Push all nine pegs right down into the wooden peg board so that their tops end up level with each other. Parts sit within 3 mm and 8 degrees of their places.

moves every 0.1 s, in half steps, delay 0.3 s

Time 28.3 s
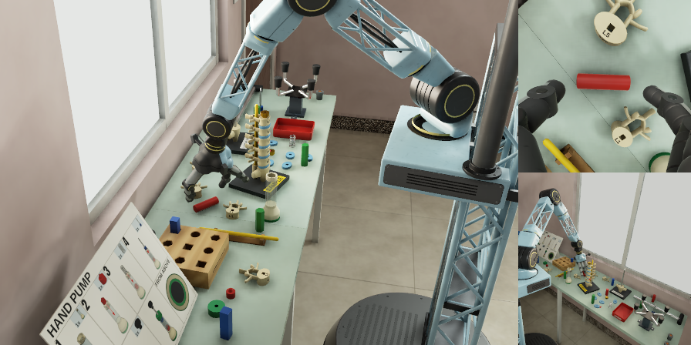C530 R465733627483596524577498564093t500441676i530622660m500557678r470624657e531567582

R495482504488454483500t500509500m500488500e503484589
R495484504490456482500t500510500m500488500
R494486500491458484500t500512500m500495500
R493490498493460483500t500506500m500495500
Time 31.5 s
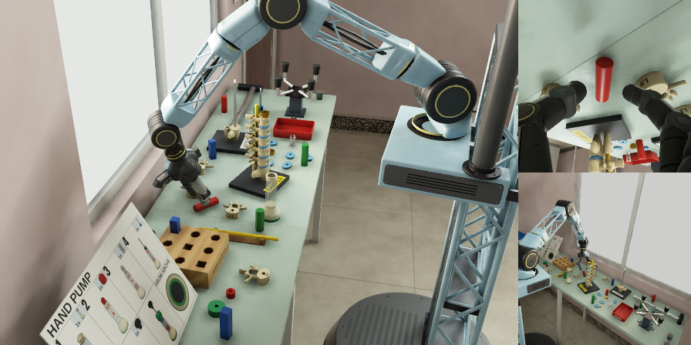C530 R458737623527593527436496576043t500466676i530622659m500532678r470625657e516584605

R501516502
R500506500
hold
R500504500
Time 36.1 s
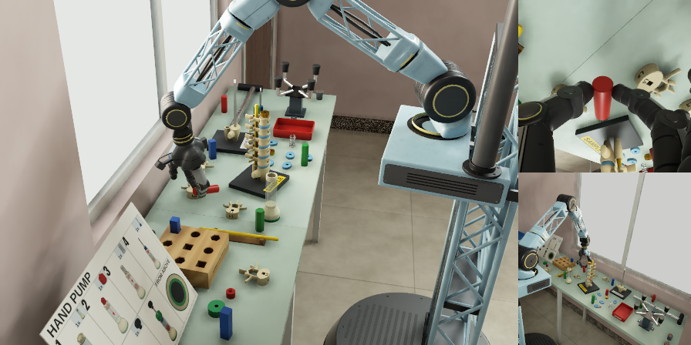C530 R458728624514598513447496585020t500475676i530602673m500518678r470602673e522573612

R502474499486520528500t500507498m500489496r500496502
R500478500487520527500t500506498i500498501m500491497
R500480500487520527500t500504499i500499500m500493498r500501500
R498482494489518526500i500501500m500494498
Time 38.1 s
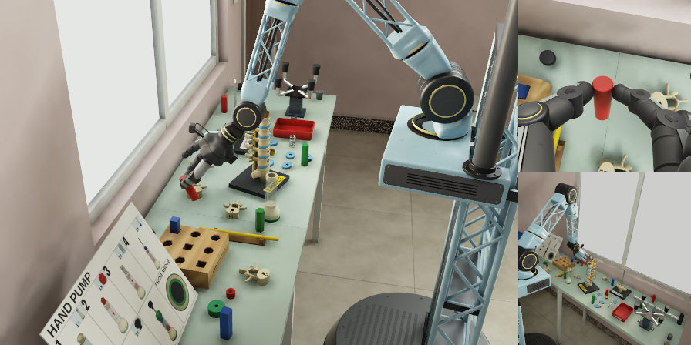C530 R452717616434575504507501600020t500475676i530604672m500518678r470604671e538555622

R495524485505518530500t500507497i500495503m500490496r500494503
R496530487506520532500t500508498i500495502m500488496
R496532489508520531500m500487495r500496501
R496532489509518529500t500509497i500497501m500486495r500497501
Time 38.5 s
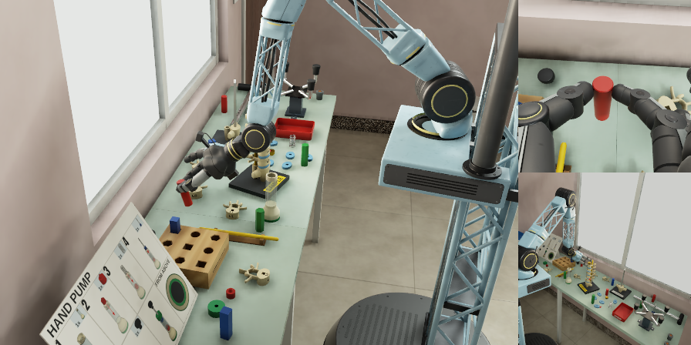C530 R451720613423562514519501598020t500475676i530600674m500518678r470601674e530562616

R497532490507516523500
R498530494504510513500t500508497m500488495
R499528498t500506498m500490497
R500524500t500505498m500492497r500499501
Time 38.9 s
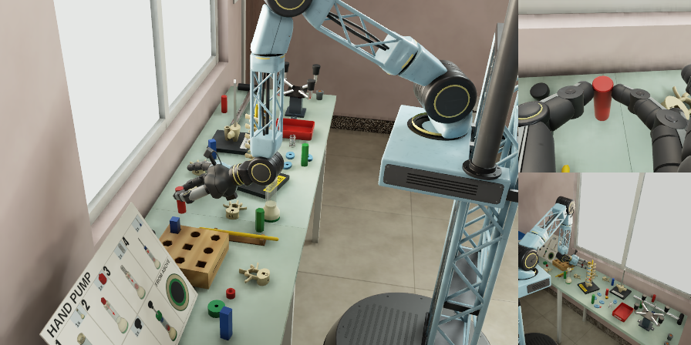C530 R450726611415544528532502595019t500476676i530595676m500518678r470595676e519578607

R500522500t500503499i500502499m500495498r500502499
Ri500506497r500506497
R500504500i500509496r500509496
Rt500504499m500494498
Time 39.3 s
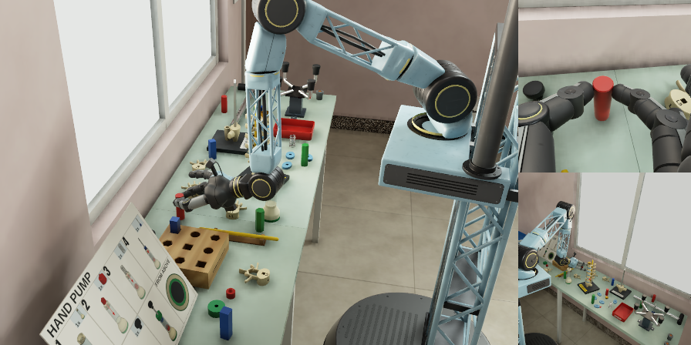C530 R450732611414540531534502594019t500475676i530595676m500518678r470595676e514588603

Rm500493498
Rt500503499i500501500m500495498r500500499
Rt500501500i500499501m500498500r500499501
Rt500499500i500498501m500501500r500499501
hold
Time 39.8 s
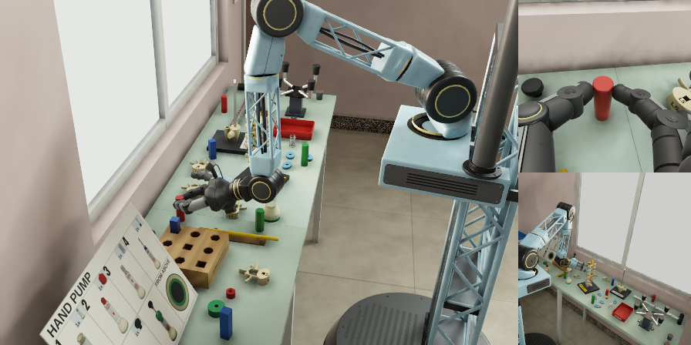C530 R450733611414540531534502594020t500475676i530604672m500518678r470604672e513589603

Rt500499500m500501500
Rt500499500m500501500r500499500
Rt500497500m500503500
Rt500493500i500507496m500509500r500507495
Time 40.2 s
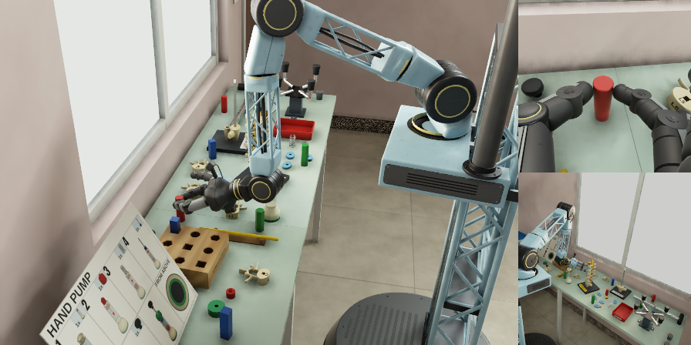C530 R450733611414540531534502594023t500474676i530602673m500520678r470603673e513589603

Rt500490500i500515490m500512500r500515490
Rt500489500i500516489m500512500r500516489
Rt500493500i500515489m500508500r500513490
Rt500497500r500509493
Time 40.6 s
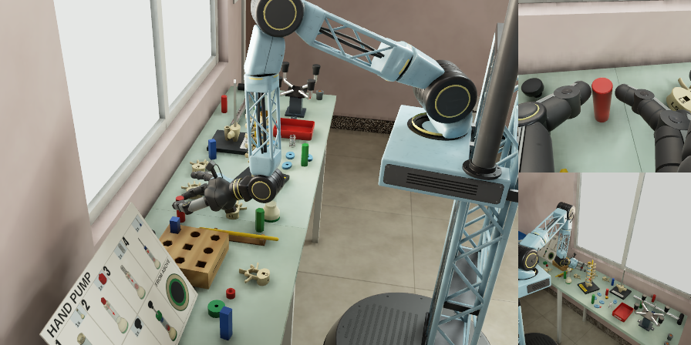C530 R450733611414540531534502594032t500470676i530605671m500525678r470605671e513589603

Ri500506495m500502500r500506495
Rr500504497
Ri500502498
hold
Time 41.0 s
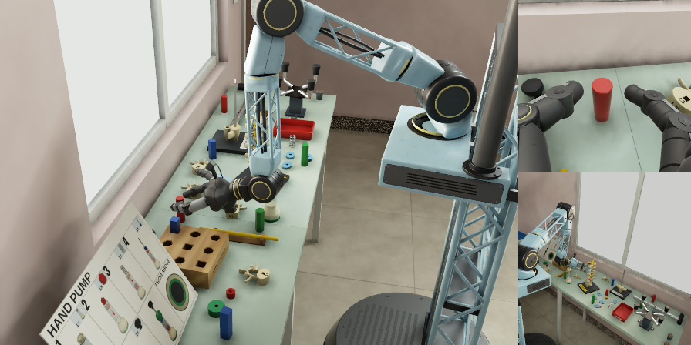C530 R450733611414540531534502594049t500462676i530622659m500535678r470621659e513589603

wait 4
R500498500
R500488500
R500480500
R500474500
R500476500499500498500
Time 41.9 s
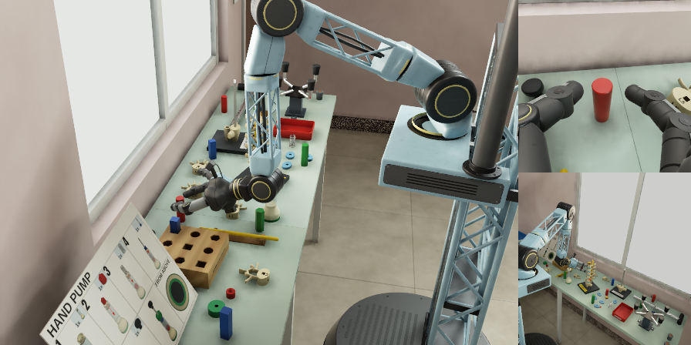C530 R450733611414540531534502594050t500462676i530624657m500535678r470624657e513589603

R501480502498498492500
R499486503495496485500e524456511
R499490503493496479500
R498490501495494476500
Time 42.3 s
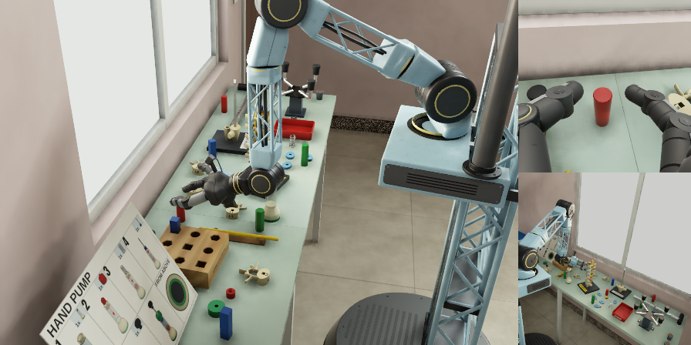C530 R450728610414541531534502594050t500462676i530624657m500535678r470624657e515584604

R498490501495494476500
R496492501495494476500
R497494503495494476500
R495492504495494476500
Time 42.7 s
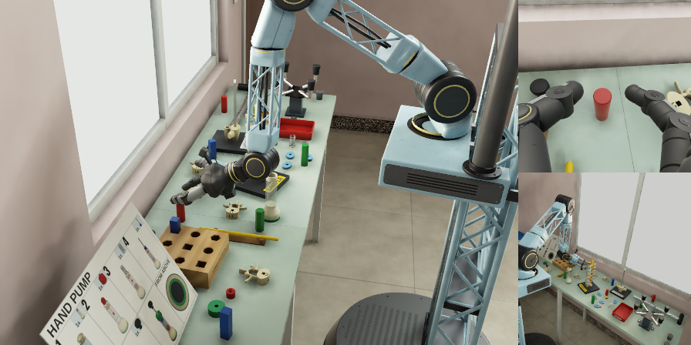C530 R449726611420554526531501595050t500462676i530624657m500535678r470624657e521575607

R494492502496494474500
R496492501496492472500
R494492502494492468500
R493492504496492466500
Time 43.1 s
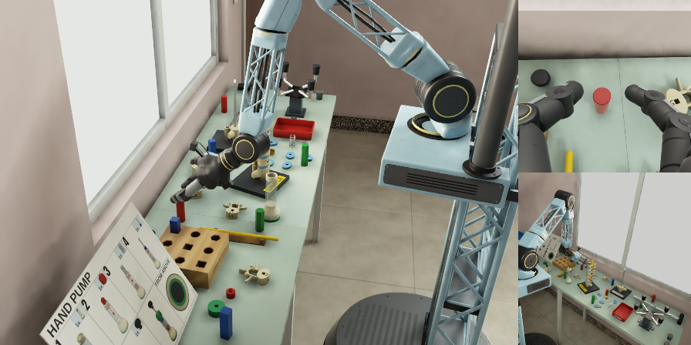C530 R449725611429568520527499596050t500462676i530624657m500535678r470624657e527567610

R492490500496490468500
R494492500497492470500
R494492502496494474500
R495492497498494480500
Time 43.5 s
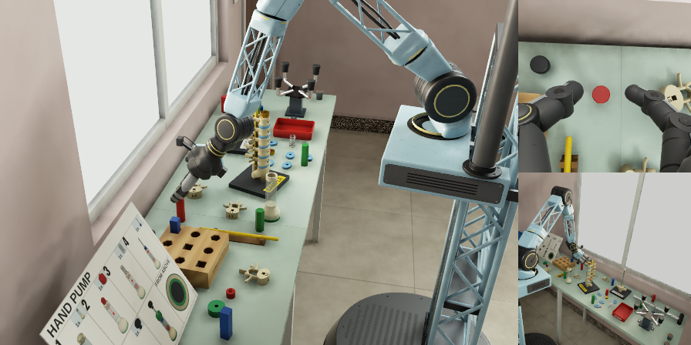C530 R448724611445583514521497598050t500462676i530624657m500535678r470624657e532560608

R496494501500496487500
hold
R501500502
hold
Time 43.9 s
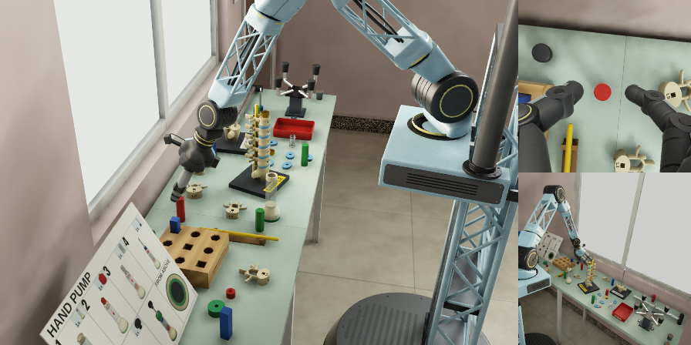C530 R447722611459591509515497599050t500462676i530624657m500535678r470624657e534559594

hold
hold
R502510499500502500500t500503500m500497500
R503520497t500506500m500494500
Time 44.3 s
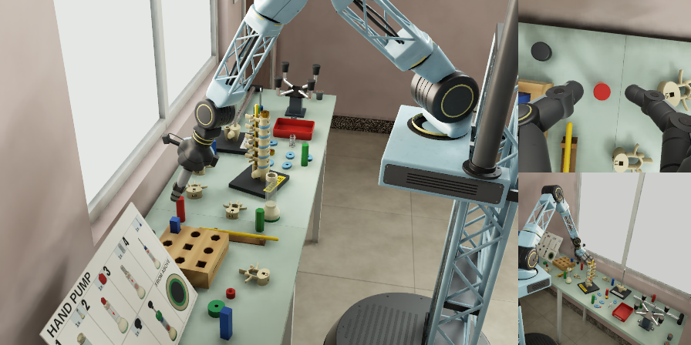C530 R447722611460591510515496599050t500462676i530624657m500535678r470624657e535560591

R503530497500502500500t500510500m500491500
R504532499500504500500t500511500m500489500
R502530499t500512500m500488500
R499524498t500504499i500500501m500495499
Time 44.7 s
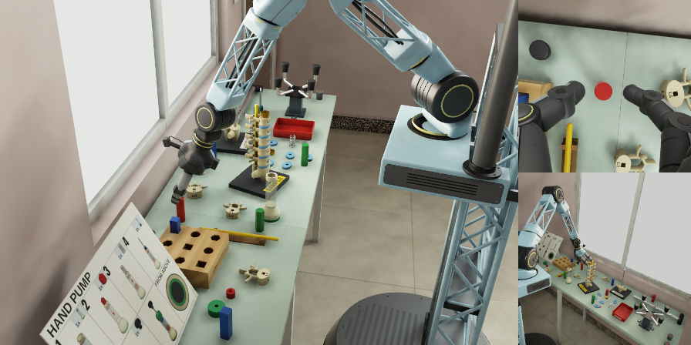C530 R447725611461591510516496599043t500465676i530624657m500532678r470624657e534561591

R500516500t500511496i500495504m500484494r500495504
Rt500504499i500499501m500494498r500500501
R500502500t500511497i500497502m500484495r500495504
Rt500519493i500498501m500472488r500493506
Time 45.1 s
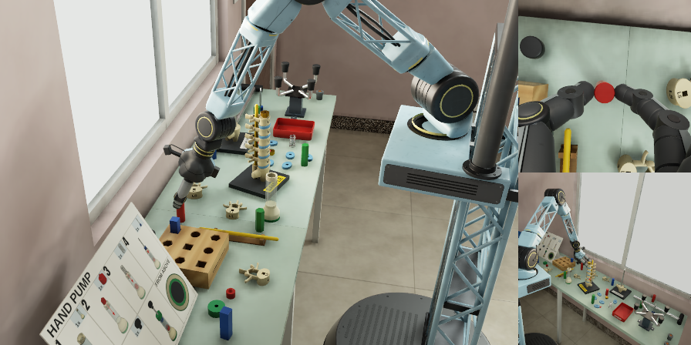C530 R447731611461591511518496598023t500475676i530625657m500521678r470624657e530565592

Rt500523491i500495504m500466484
Rt500521491i500495504m500467484r500492506
R502498499t500520492i500496503m500469486r500492506
R502486499t500518493i500497502m500471487r500492505
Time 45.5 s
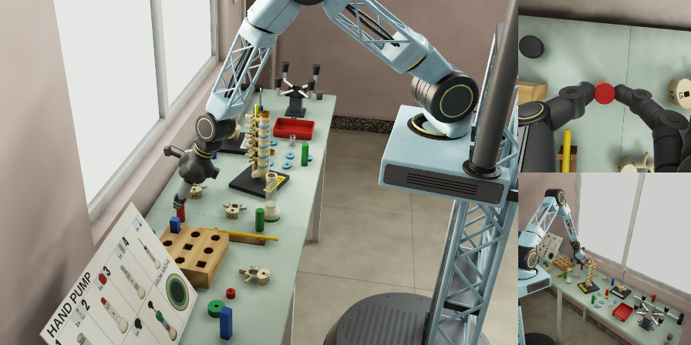C530 R447731611461591511517496598019t500478675i530615665m500519677r470618663e529566593

R501470497i500497502r500492505
R504450492500496500500m500472488r500493504
R507434483500492500500t500517493i500498501r500492504
R515422466500486500500
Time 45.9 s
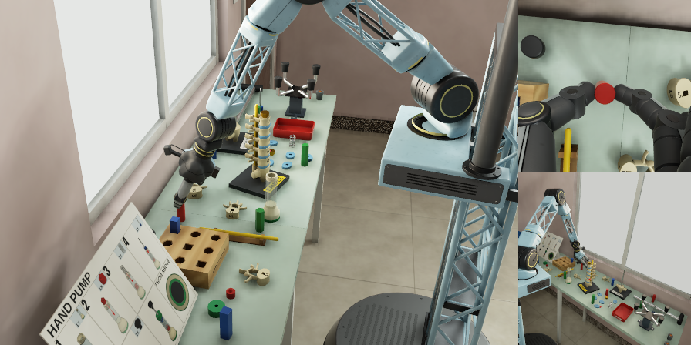C530 R447729610461591511517496598018t500478675i530610669m500520677r470608669e530565592

R520418450500480500500i500498501m500473488r500494503
R526424435500476500500i500496502r500494503
R529430432500476500500i500496502
R531442425500476500500i500496502
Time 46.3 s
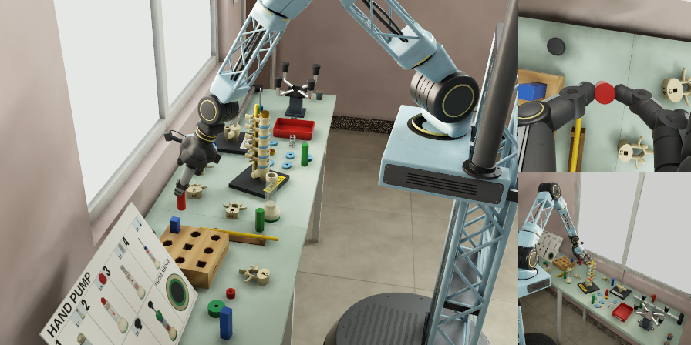C530 R450715605460591507510496599018t500478675i530607671m500520677r470600674e539556588

R533456418499476498500t500516494i500496502
R534482420499478498500i500495502
R531506425500482500500
R522522449500490500500i500496502
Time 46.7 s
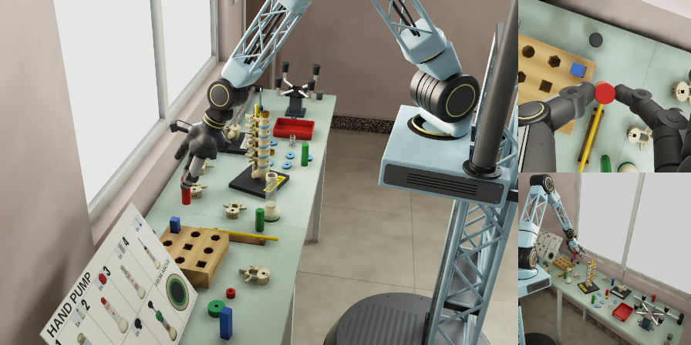C530 R456701589459591500492496600018t500478675i530602673m500520677r470595676e553546584

R511528474500496500500i500496502
R503520491
hold
hold
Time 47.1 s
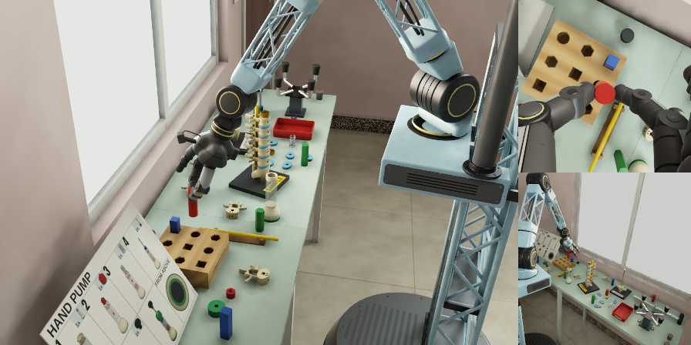C530 R461703576459591496481496598018t500478675i530597675m500520677r470595676e557544581

hold
R501516502499500498500
R503534501
R503548501
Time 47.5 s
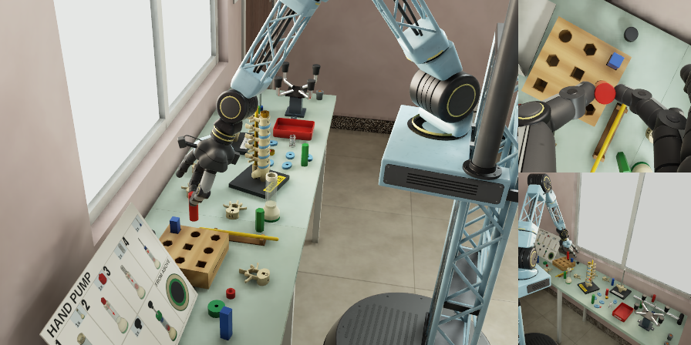C530 R462704575459591496481496598018t500478675i530595677m500520677r470595676e555545582

R500550500500498500500
R500540500
R500526500
R502520499
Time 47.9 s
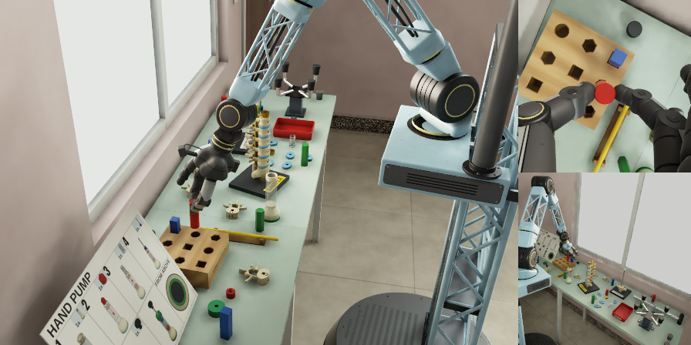C530 R462712576460592496481496598018t500478675i530595677m500520677r470595676e550548584

R502520499
R500528500
R500538500
R502542499
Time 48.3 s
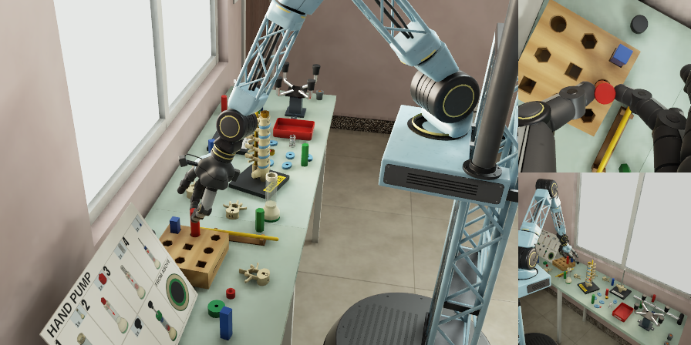C530 R462718575460592496480496598018t500478675i530595677m500520677r470595676e544552587

R500540500
R502532499
R500524500
R500514500
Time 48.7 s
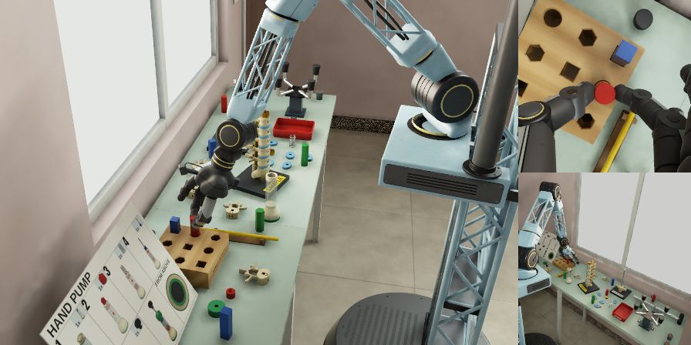C530 R462725575460592496480496598018t500478675i530595677m500520677r470595676e539556590

hold
hold
hold
R500504500t500509497m500486495
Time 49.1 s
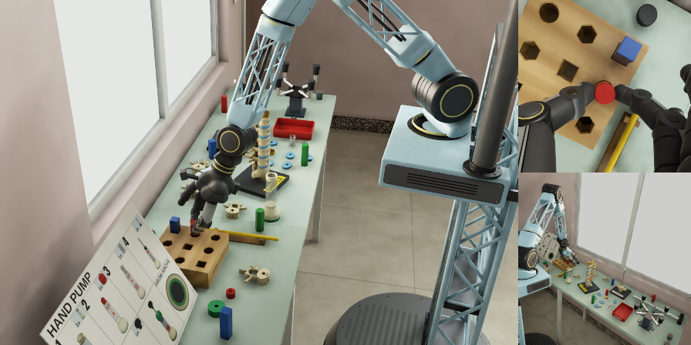C530 R462728575460591496480496598018t500478675i530595677m500520677r470595676e536558592

R500500500t500501500m500499500
R503490501t500499500m500501500
R505478503
R512466505t500499499m500500499
R524458509501498497500
R546458519502490493500t500495500i500505497m500505500r500505497
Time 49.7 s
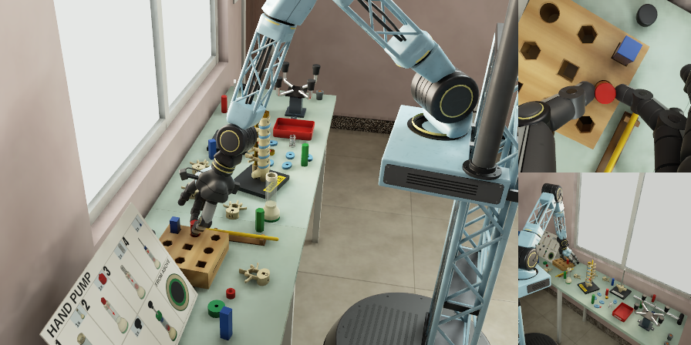C530 R462727575460592496480496598022t500477676i530595677m500522678r470595676e537558592

R568460529504480486500t500491501i500517491m500509501r500517491
R579472538505474482500t500488501i500520488m500512501r500517491
R581482538508472479500t500490501i500516490m500510501r500516490
R576490543510472478500t500493500i500514490r500512491
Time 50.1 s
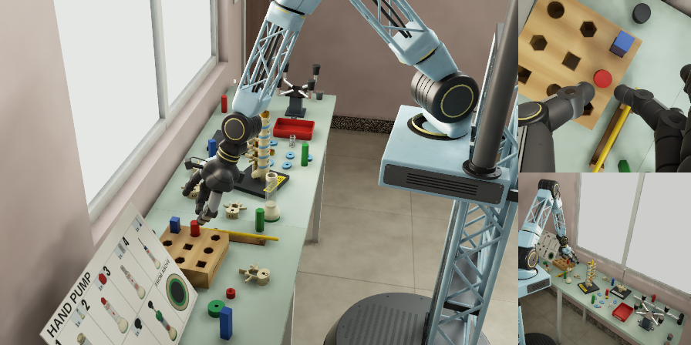C530 R467719577462592495477496597024t500475675i530595676m500522677r470596676e544551591

R572494544511470480500i500511492r500511492
R570502549511470480500r500509493
R569512552512470479500i500503497
R565528547513472481500i500502498
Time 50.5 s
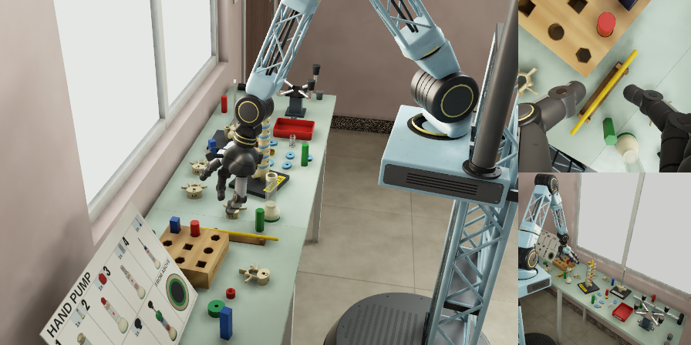C530 R484715585476597494458496591046t500464676i530617664m500534678r470615665e553543593

R563540541512476484500
R545544530507486489500r500501499
R524536516505494494500
R510520505
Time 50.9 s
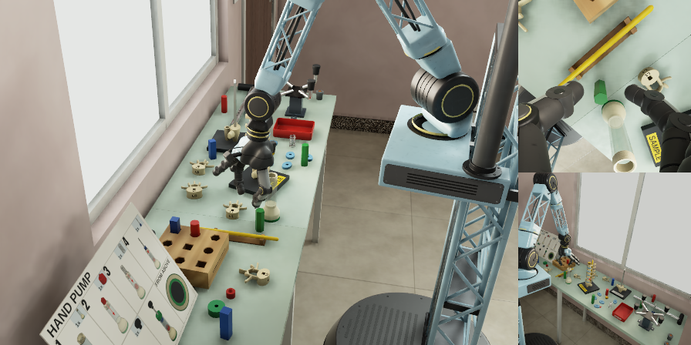C530 R499717596490599498439496579049t500463676i530624658m500535678r470624658e554542594

hold
R501500502500500500500
hold
hold
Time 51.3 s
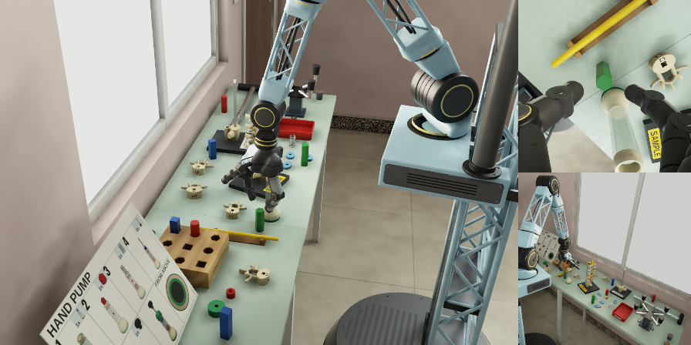C530 R506724600495600501434496575049t500463676i530624657m500535678r470625657e549546594

R498508501500496500500t500501500m500498500
R498518501500492500500t500505500m500494500
R498528501500488500500t500508500m500491500
R498532501500488500500t500511500m500489500
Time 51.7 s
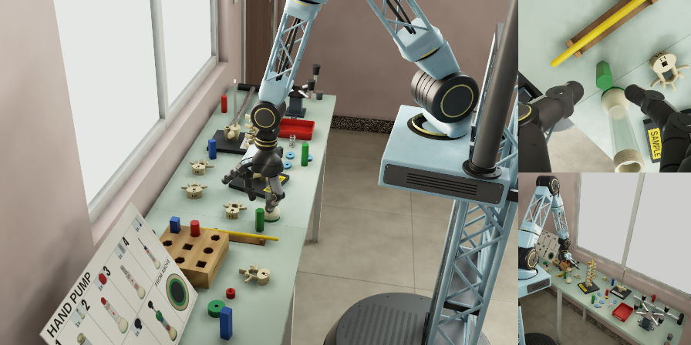C530 R506724600495600501433496575049t500463676i530624657m500535678r470625657e549546594

R501530502t500512500m500489500
R501524502t500512500m500494500
R502516499t500505500m500494500
R500508500t500505500m500496500
